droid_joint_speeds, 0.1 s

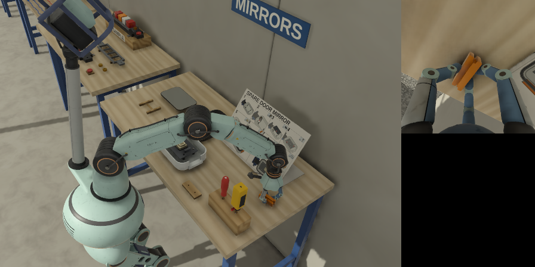R joints 39 51 64 6 59 -50, 481 -400 21, 0 0 -100, 99 15 0, 25, tips 0 -23 147, 15 11 145, -15 11 145. Torso joints 258. Base. Camera -384 -990 1241, 48 59 -65, 79 -61 2

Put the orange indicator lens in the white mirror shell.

[0.00, 0.00, 0.00, 0.00, 0.00, 0.00, 0.93, 0.000, 0.000, 0.000, 0.000, 0.000, 0.000, 0.000, 0.000, 0.000, 0.000, 0.000, 0.000, 0.00]
